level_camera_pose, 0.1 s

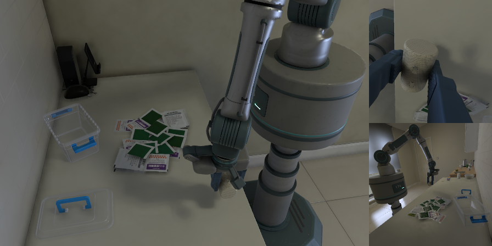R 90 673 586, -3 97 23, -99 0 -13, 44. Camera 1514, 0 62 79, 100 0 0
R523668397497597523401500487044

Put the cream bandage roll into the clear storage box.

R514659400494597524403500476030
